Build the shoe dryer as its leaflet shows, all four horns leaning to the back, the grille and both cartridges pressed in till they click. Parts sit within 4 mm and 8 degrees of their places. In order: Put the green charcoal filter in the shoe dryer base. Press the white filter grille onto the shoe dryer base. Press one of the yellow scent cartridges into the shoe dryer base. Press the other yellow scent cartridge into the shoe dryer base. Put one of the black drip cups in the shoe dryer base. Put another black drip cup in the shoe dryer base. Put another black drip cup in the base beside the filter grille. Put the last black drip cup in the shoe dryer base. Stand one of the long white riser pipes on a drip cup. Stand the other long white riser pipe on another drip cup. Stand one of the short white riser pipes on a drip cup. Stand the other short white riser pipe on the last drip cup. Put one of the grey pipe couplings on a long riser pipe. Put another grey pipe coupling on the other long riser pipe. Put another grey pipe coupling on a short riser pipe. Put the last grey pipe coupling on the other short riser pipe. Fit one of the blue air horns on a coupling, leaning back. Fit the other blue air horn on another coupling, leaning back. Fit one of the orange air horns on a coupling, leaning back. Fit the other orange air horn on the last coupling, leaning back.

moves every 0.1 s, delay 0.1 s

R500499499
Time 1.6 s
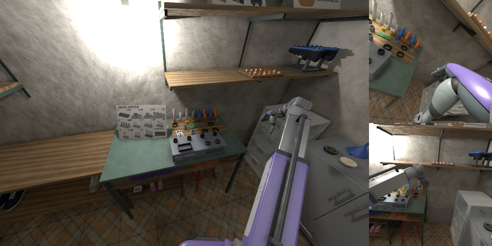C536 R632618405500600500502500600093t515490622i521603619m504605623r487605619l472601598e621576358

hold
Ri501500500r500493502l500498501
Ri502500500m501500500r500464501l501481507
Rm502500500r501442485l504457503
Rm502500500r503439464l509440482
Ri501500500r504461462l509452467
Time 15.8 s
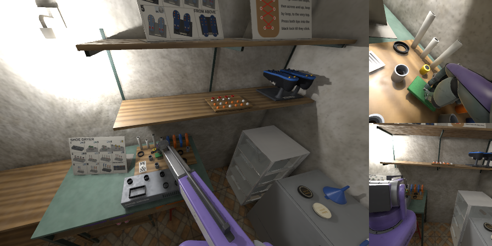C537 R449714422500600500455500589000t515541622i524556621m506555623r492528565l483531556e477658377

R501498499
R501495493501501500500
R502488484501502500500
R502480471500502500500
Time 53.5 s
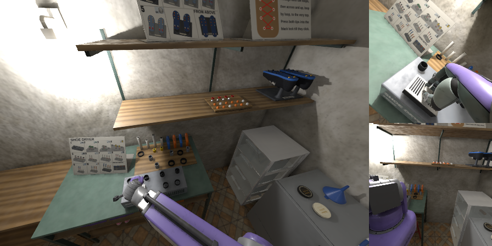C537 R424698342496600499467499594009t515536622i524560622m505558622r492528564l483531556e460643304

R501509501
R500512501
R500515501
R500518501
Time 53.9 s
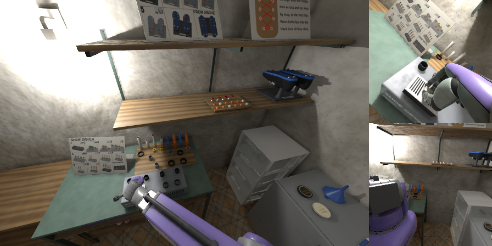C536 R424698343496600500467499594009t515536621i524560622m506558622r492528564l483531556e459644305

R500519501
R499501502500500500500
Rm500490496
hold
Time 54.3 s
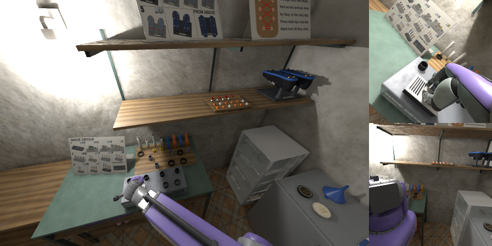C536 R424698343496600499467500594009t515535622i524559622m506558622r492528564l483531556e459643305

Rt503523490i499492498
hold
hold
R500501501
R500500501
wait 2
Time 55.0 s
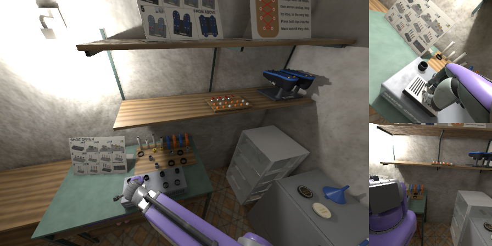C537 R424698343496600499467499594009t515534622i524560622m506558622r492528564l483531556e460643304

R500501502t501513495i499496499m500495498r500500499
R500502502t500501500i500499500m500499500r500500499
R500503501t500499500i500501500m500501500r499500500
Ri500501500r499500500
Rt500499500i500501500m500502500r500500499
Ri500502500m500502500r500500499
Rt500495500i500505500m500506500
R500502501t500492501i500506500m500510501r500500504l499501504
Rt500491501m500511501r500501509l500500505
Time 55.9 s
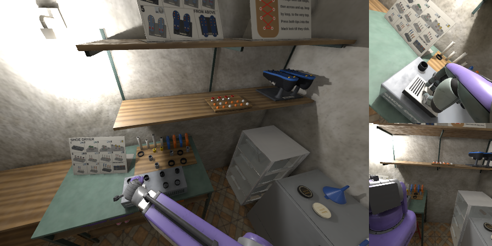C537 R424698343496600499467499594015t515533621i524564623m506561621r492528564l483531556e460643305

R501499500m500510502l500500509
R501491500t500488501i500505500m500512501r499502508l500500510
R501483503500501500500t500486501i500508500m500514500r499502505l500501508
R502478510500503501500i500510500m500509500r500501503l500501505
